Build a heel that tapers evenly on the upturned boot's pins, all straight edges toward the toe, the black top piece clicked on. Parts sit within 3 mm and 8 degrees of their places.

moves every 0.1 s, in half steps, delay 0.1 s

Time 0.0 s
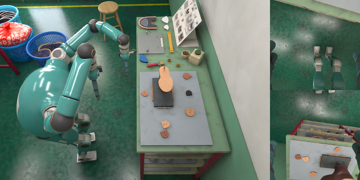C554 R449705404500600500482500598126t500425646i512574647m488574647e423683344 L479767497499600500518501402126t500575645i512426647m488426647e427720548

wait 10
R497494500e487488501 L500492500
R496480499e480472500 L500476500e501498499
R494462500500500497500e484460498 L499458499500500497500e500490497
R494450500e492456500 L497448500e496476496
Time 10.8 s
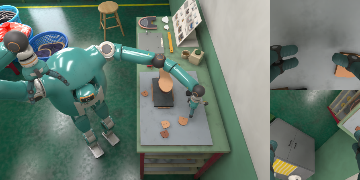C554 R410667369513598485578500563126t500425646i512574647m488574647e343653366 L589798419500600502472502404053t500536632i512466633m488466633e534727466

L501444499
L499430499t500504505
L500422500
L500428500
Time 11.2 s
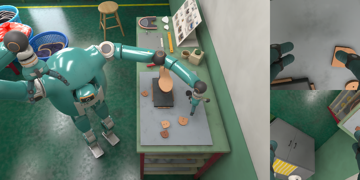C554 R410667369513598485578500563126t500425646i512574647m488574647e343653366 L589786419501600502472502404070t500543644i512457644m488457644e535721468

L500446500
L499468499
L500486500
hold
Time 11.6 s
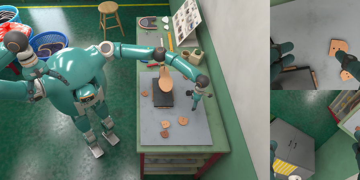C554 R410667369513598485578500563126t500425646i512574647m488574647e343653366 L589774419500600502472502404069t500543643i512457644m488457644e535715469

L500500500
hold
L500500497t500498496i500505494m500505494
L490500487t500495493i500506493m500506493
L479504476500502500500t500495493i500505493m500505493
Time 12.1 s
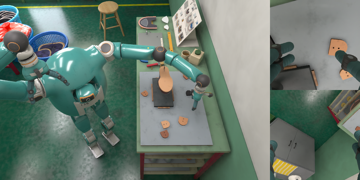C554 R410667369513598485578500563126t500425646i512574647m488574647e343653366 L589774419500600502472502404067t500543642i512459643m488459643e535715469

L465518462t500496495i500504494m500504494
L455536452500504500500t500498497
L455554452t500499498
L462564459500504500500t500499498
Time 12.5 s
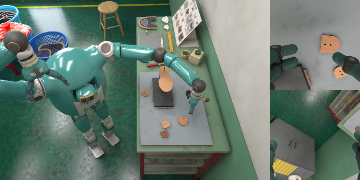C554 R410667369513598485578500563126t500425646i512574647m488574647e343653366 L582778411501600502470502405054t500536635i512466635m488466635e535717467

L472572469t500499503i500503499m500503499
L480572477500504500500t500501502i500500499m500500499
L489556489t500500499i500499500m500499500
L496534496t500499497
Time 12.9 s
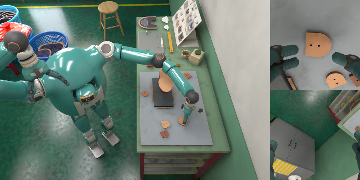C554 R410667369513598485578500563126t500425646i512574647m488574647e343653366 L576793404501600503468503405052t500536636i512467633m488467633e533724463

L500514500
hold
hold
L500500500
hold
